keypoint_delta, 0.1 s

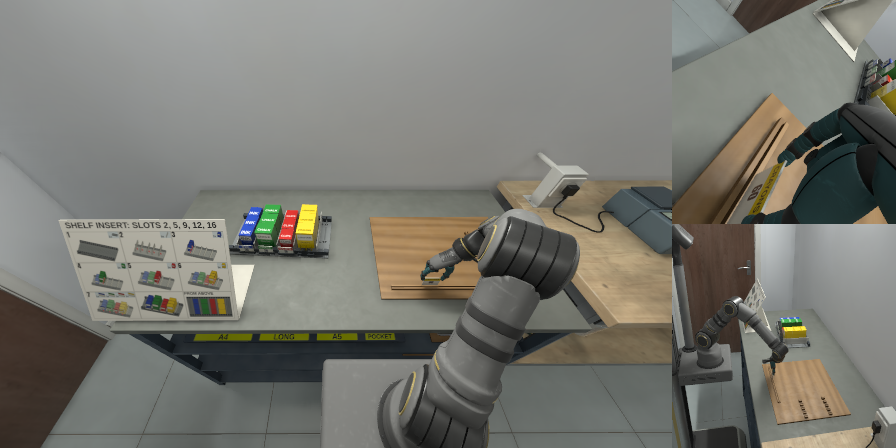R 291 616 372, 0 100 -2, -100 0 0, 30, tips 13 10 104, 13 68 105, 6 37 53. Base. Head 0 46. Camera 682, 0 72 70, 100 0 0

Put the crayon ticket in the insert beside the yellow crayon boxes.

R449480514485500499515500499t501512499i501488499m500500501 B500500500
